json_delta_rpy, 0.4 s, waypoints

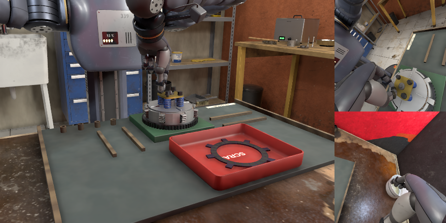R 460 -347 296, 0 0 -100, 92 -39 0, 96, tips 15 -12 123, 21 106 124, 4 106 125, -13 107 122, -28 104 102. L 432 26 109, 0 -1 -100, 84 -54 0, 0, tips 16 -35 124, 17 -56 125, 7 -45 63, -10 -43 56, -22 -42 50. Camera 1060 -233 268, -87 38 -31, 40 92 2

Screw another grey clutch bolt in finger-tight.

{"right": {"position": {"x": 0.7, "y": 1.4, "z": 0.5}, "rotation": {"roll": -0.1, "pitch": 0.0, "yaw": 0.0}}, "left": {"position": {"x": 0.7, "y": -0.2, "z": 3.1}, "rotation": {"roll": 0.1, "pitch": -0.4, "yaw": 49.1}, "grip": 0.03, "thumb": {"thumb_x": 0.0, "thumb_y": 2.0, "thumb_z": 0.0}, "index": {"index_x": -1.0, "index_y": -2.0, "index_z": 0.0}, "middle": {"middle_x": 0.0, "middle_y": 0.0, "middle_z": -0.1}, "ring": {"ring_x": -0.1, "ring_y": -0.2, "ring_z": 0.0}, "little": {"little_x": 0.4, "little_y": 0.0, "little_z": -0.1}}}
